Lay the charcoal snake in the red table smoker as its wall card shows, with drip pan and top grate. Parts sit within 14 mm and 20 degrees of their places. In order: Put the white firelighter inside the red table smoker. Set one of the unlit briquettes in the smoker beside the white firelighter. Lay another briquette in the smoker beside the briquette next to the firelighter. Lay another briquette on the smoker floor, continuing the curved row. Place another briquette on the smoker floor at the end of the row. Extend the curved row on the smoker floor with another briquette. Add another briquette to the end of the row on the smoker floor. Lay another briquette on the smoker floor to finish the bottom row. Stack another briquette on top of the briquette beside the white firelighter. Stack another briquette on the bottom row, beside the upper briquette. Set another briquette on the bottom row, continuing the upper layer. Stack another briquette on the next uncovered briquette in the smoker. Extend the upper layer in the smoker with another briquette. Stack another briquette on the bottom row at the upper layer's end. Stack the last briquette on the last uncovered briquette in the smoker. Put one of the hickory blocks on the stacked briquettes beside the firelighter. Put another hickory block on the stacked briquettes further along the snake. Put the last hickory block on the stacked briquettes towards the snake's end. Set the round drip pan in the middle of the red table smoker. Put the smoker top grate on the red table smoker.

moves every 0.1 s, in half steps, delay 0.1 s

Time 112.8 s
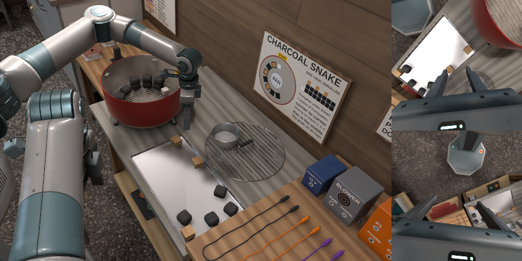C544 R450649342500600500499500600128e463597263 L502712472499600499507501600057e430633512

L572576403501524498500
L572580403499524497500e588518430
L569582404499524497500
L569582404498524499500
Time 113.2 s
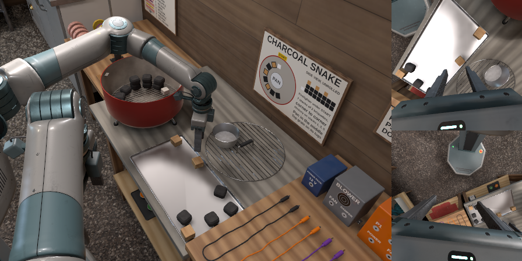C544 R450649342500600500499500600128e463597263 L513724455499600500521500598057e446637500

L568582406498524499500
L568580406498522499500
L567580407501520498500
L565576413501516498500
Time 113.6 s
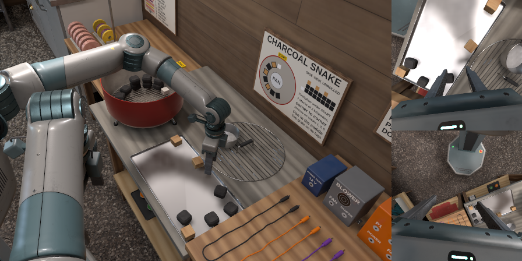C544 R450649342500600500500500600128e463597264 L523735441499600499532501595057e456643489

L555564426501512498500e550526417
L541548446e534516438
L526530470e518502464
hold
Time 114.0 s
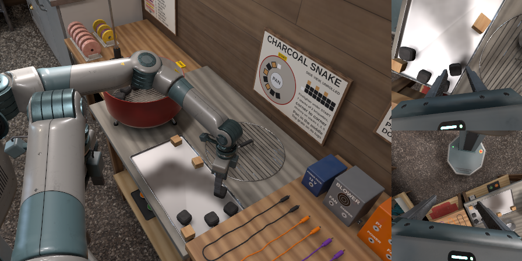C544 R450649342500600500500500600128e464597264 L532745429499600500539501592057e467651473

hold
hold
hold
hold
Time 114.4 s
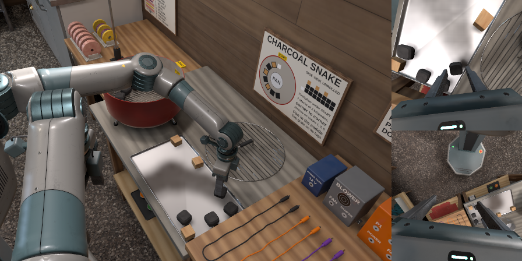C544 R450649342500600500499500600128e464597264 L532746429500600500538500592057e466651473

hold
L504524500500502500500
L505542498500504500500
L504548500
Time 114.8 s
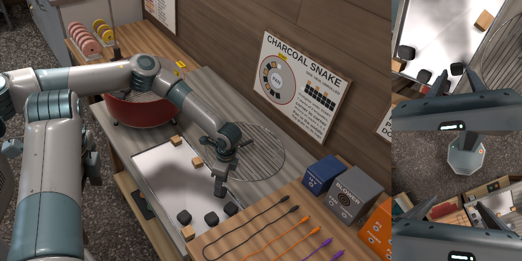C544 R449649342500600500499500600128e463597264 L531746428500600500539500592057e465651473

L504538500
L505522502500502500500
L504514502
hold
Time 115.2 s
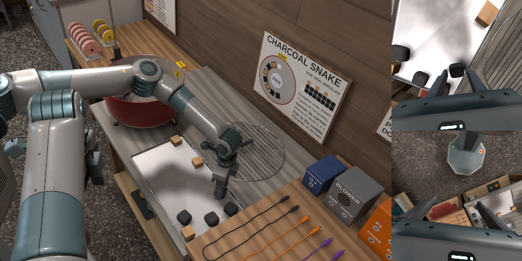C544 R450649342500600500500500600128e464597264 L532752428500600500541500591057e467655471

hold
hold
L502502501500500500477
L502504501
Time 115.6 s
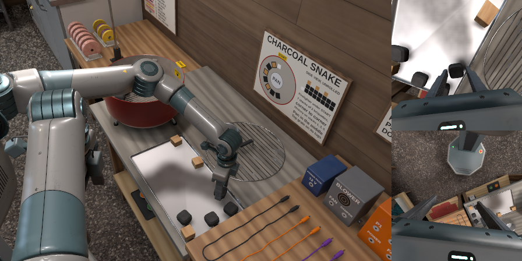C544 R450649342500600500499500600128e464597264 L532752428500600500541500591044e467655471

hold
hold
L504502502
L503486503
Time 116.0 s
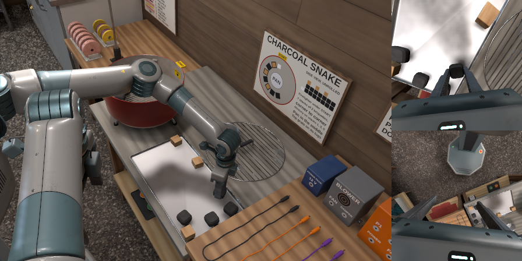C544 R449649342500600500499500600128e463597264 L531752428500600500541500591043e466655471

L499462506
L493428516e489440535
L483402528e481420548
L467388544499498502500
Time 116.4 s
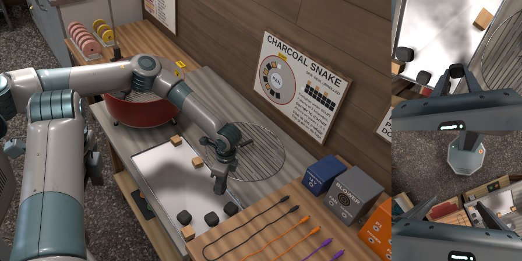C544 R450649342500600500500500600128e464597264 L531742430501600500541499591043e465649476

L454388560499494502500
L441396574499486502500
L432404584499478502500
L425416591499470502500
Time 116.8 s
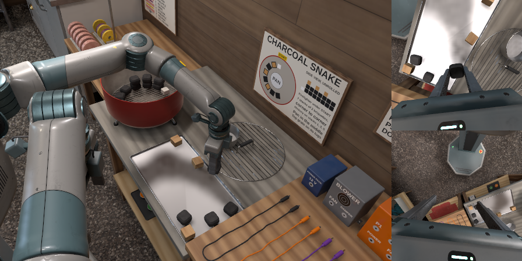C544 R450649342500600500499500600128e464596264 L522724441501600500535500594043e455638490

L420426596499464502500e412448590
L418436601498462504500e405456587
L416442605498460504500e401458581
L415450607498458504500
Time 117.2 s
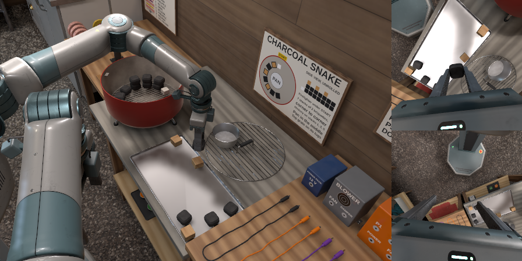C544 R449649342500600500499500600128e463597263 L507711456501600500515500599043e439632505

L415456609501458503500
L415460609501456503500
L412462610499458502500
L409464611499458502500
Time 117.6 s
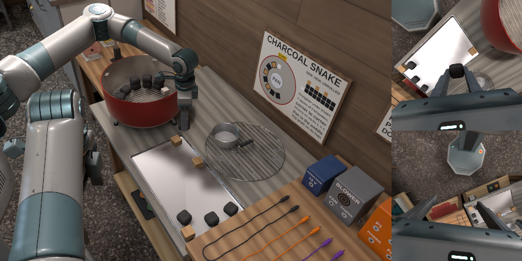C544 R450649342500600500499500600128e464597263 L495704472501600500493500600043e426630514

L409464611499458502500
L409468611501458503500
L409470611501458503500
L409474611501458503500
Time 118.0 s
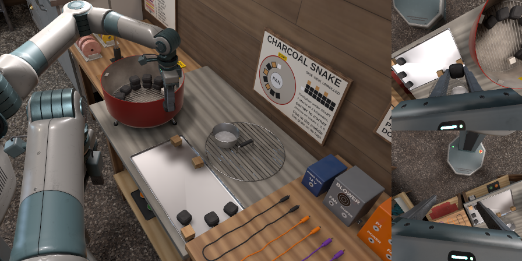C544 R450649342500600500499500600128e464597263 L478697492500600500467500594043e401633525

L411476612499458502500
L410482613499458502500
L409486615499458502500
L409490615501458503500
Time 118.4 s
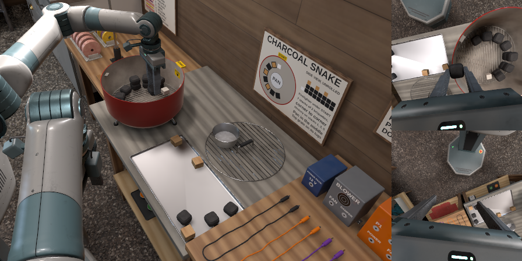C544 R450649342500600500499500600128e463597263 L462693510500600499445501584043e382637529

L409496615501458503500
L411504616501458503500e396540498
L411514616502460501500e398542494
L415532613502462501500e406544491
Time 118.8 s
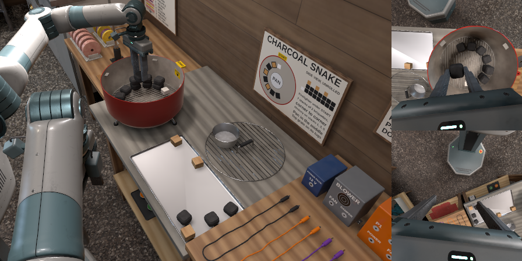C544 R450649342500600500499500600128e463598263 L447693529500600499427500568043e367642529

L419550608500464500500e409538488
L427574601499472502500e421538487
L434592593500478500500
L444606582502488501500
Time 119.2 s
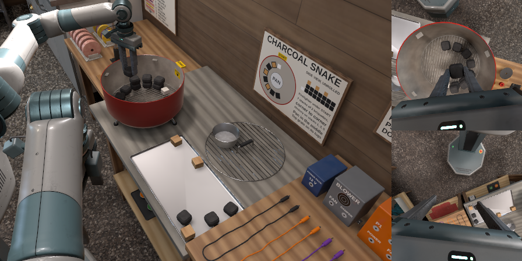C544 R450649342500600500499500600128e464597263 L435700545500600499417500555043e358646528

L454612569
L466608553
L477600538e463520490
L486580522
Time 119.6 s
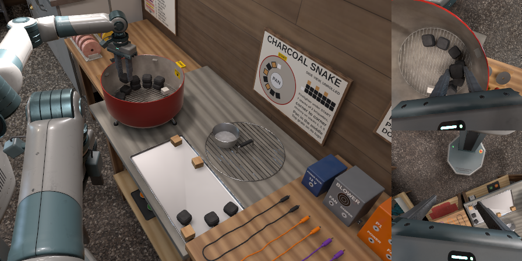C544 R450649342500600500499500600128e464598263 L427719556500600500415500552043e352649527

L495562511
L500538504
L503522503
hold
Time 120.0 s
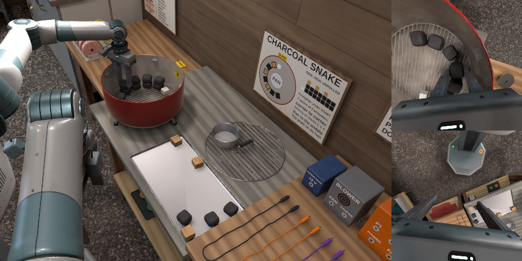C544 R450649342500600500499500600128e464598263 L426727557500600500415500552043e352650527

hold
hold
hold
hold
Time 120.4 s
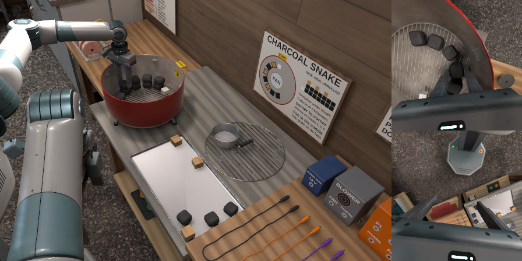C544 R450649342500600500499500600128e464598263 L426727557500600500415500552043e352650527

L501506503
hold
hold
L501506503500500500511
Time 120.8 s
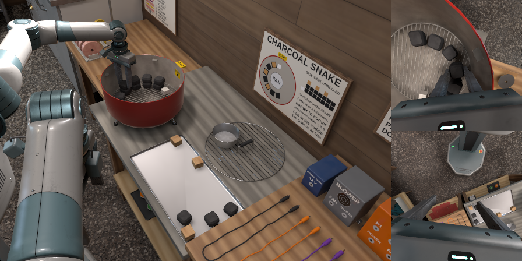C544 R450649342500600500499500600128e464598263 L426727557500600500415500552043e352650527

hold
hold
hold
L504496502
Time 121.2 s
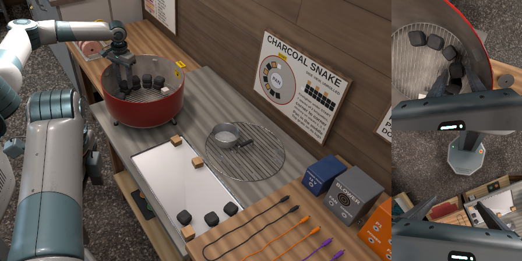C544 R450649342500600500499500600128e464598263 L426727557500600500415500552054e351650527

L506478501
L510450491
L517422477e480504496
L528406456499502502500e488504497
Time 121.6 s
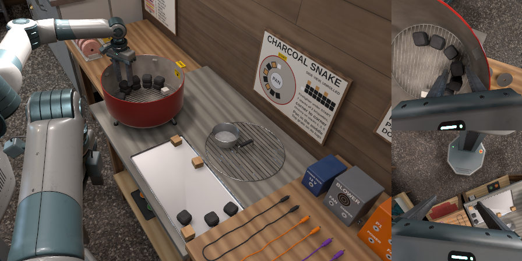C544 R450649342500600500499500600128e464598263 L427720556500600500415500552054e351650527

L541404433499504502500
L552416412499510502500
L559434397497516501500
L563450388497526501500
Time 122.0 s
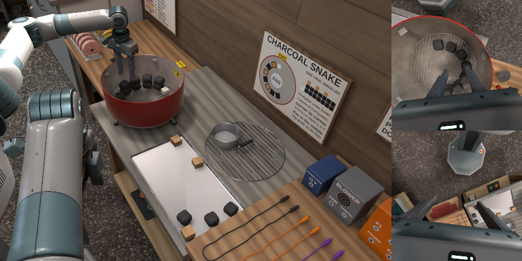C544 R450649342500600500499500600128e464598263 L434704543500600501417500556054e355648528

L565464382497536501500
L567474379497544501500
L568484377497548501500
L570490376498548499503
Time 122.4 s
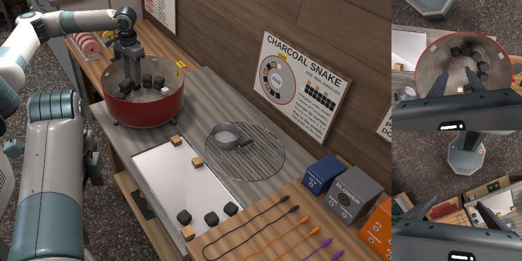C544 R450649342500600500499500600128e464597263 L444698523500600501431499573054e364643529

L570498376498550499500
L573502375498550499500
L572510377497550501500
L574514378497550501500
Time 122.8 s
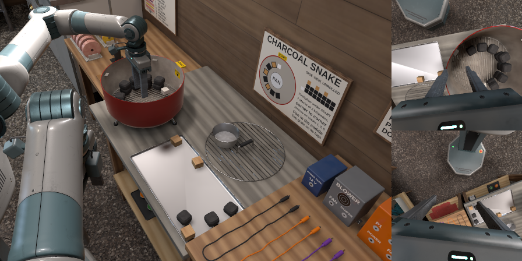C544 R450649342500600500499500600128e464597263 L454698504500600501452499588057e374640529

L573520379497550501500e602466486
L573526379498550499500e607466482
L573530379498550499500e612464475
L574536382498550499500e618468467
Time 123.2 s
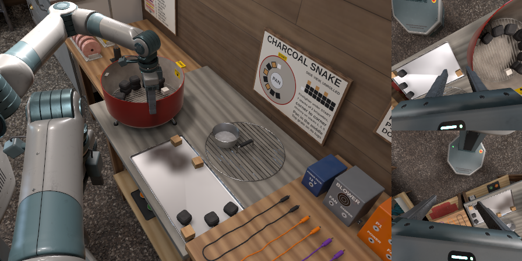C544 R450649342500600500499500600128e464597263 L468701482500600501482499598057e397633526

L576540383498550499500e621470460
L575546385498550499500
L574550386498550499500
L575554389498550499500
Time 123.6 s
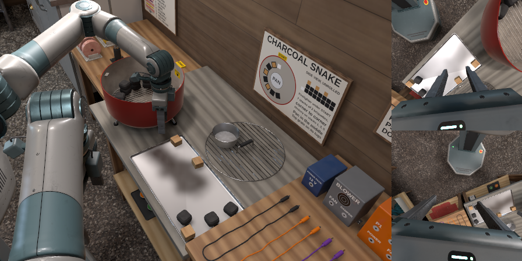C544 R450649342500600500499500600128e464597263 L480708462500600501511499599057e419630518

L575558391498550499500
L575562391498550499500
L574566393498550499500e613508417
L575568395498550499500
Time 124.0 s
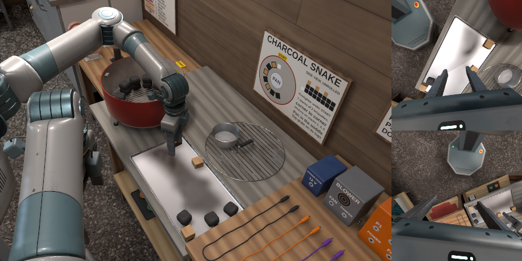C544 R450649342500600500499500600128e464597263 L492717444499600500539500592057e438632506

L575568395498550499500
L574570397498550499500
L574570397499550497500
L574570397499550497500e584526395
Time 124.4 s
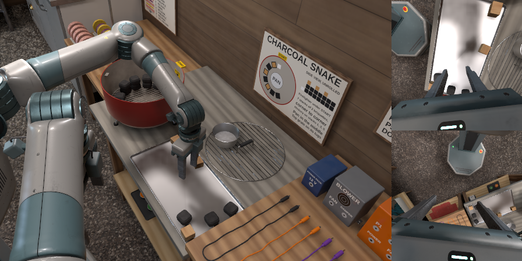C544 R450649342500600500500500600128e464597264 L504728426499600500563501577057e455637491

L574570397499548497500
L576570398498542499500
L572568401498534499500
L564560410499526497500
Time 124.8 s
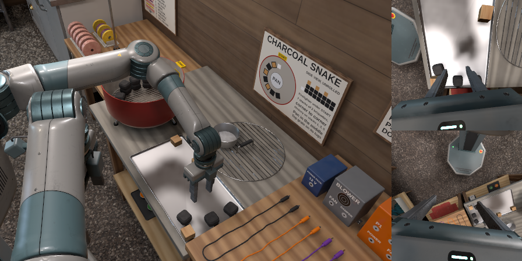C544 R450649342500600500500500600128e464597264 L516739409499600500581501559057e467645473

L551550429499518497500
L536534454
L520520478
hold
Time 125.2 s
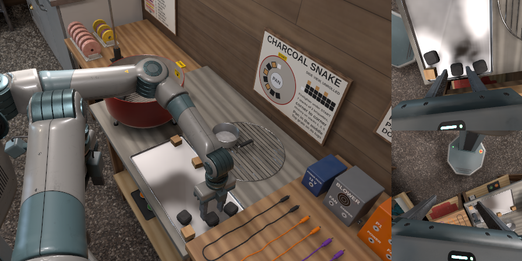C544 R450649342500600500500500600128e464597264 L522745399499600500585501552057e472649463

hold
hold
hold
L504504502
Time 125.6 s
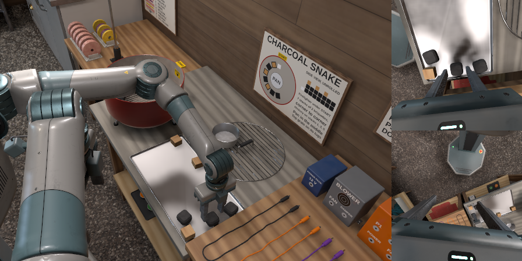C544 R450649342500600500499500600128e464597264 L522745399500600499585500553057e471650462

hold
L504516502500502500500
L504534500500504500500e509502480
L504546500
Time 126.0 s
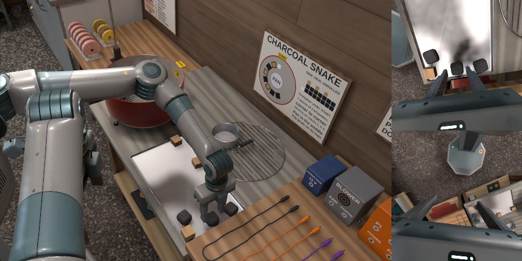C544 R450649342500600500500500600128e464597264 L522747399500600500586500552057e471651461

L504544500
L502532501500502500500
L502520501
hold
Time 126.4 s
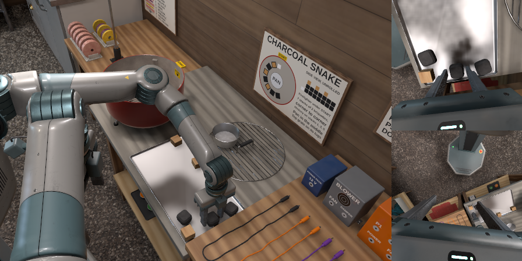C544 R450649342500600500500500600128e464597264 L522752399500600500586500551057e472654460

hold
hold
L503504503500500500477
hold
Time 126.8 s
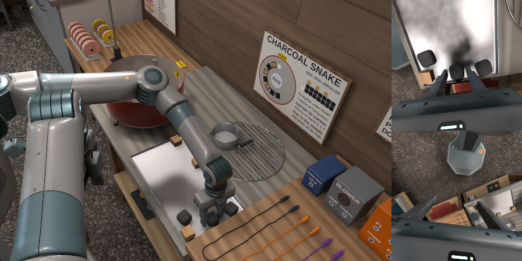C544 R450649342500600500499500600128e464597264 L522753399500600500586500551050e472654460

hold
hold
L504494502
L501476503
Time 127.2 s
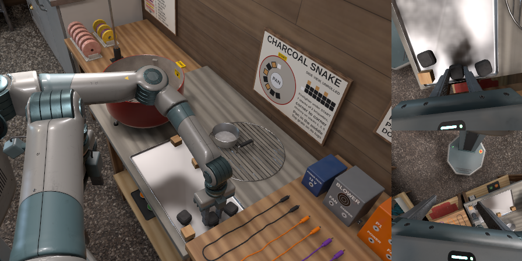C544 R450649342500600500499500600128e464597264 L522753399500600500586500551044e472654460

L496446509
L489416519
L478396534e485418548
L467388551
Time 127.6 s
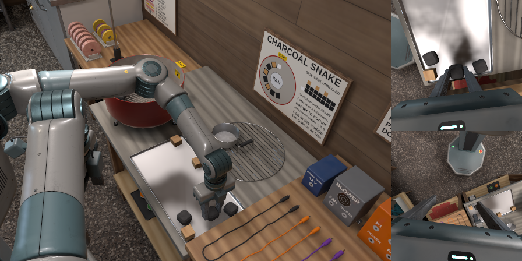C544 R450649342500600500500500600128e464597264 L521740401501600500586499550044e471647465

L453394567499502502500
L443404580499506502500
L435416592501510503500
L432424599501512503500e436444590
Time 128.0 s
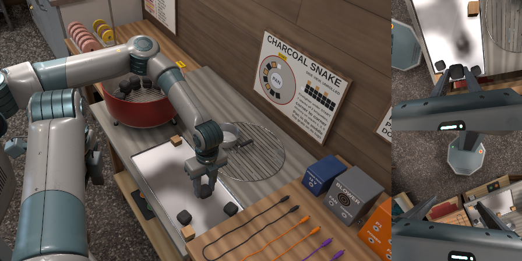C544 R450649342500600500499500600128e464596264 L512723414501600500587499548044e462635481

L428436604501514503500e426450592
L426444607501514503500e417454592
L423450610498516504500e408464593
L422456612498516504500e405470587
